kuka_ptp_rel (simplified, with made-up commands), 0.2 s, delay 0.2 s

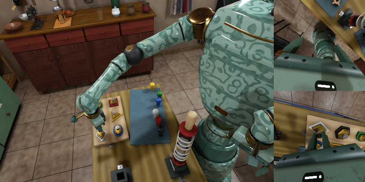R joints 72 34 -86 43 107 -83 35, 574 -375 84, -1 0 -100, -2 -100 0, 18. L joints 90 45 -104 142 102 -99 130, 282 157 220, 4 0 -100, 0 -100 0, 110. Torso joints 383. Base. Camera 687 140 810, -42 -58 -70, -78 63 -6

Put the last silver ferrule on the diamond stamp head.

R: PTP_REL {A1 -0.10, A2 0.06, A3 -0.01, A4 0.12, A5 -0.07, A6 0.12, A7 0.03}
R: GRIP(0.3)
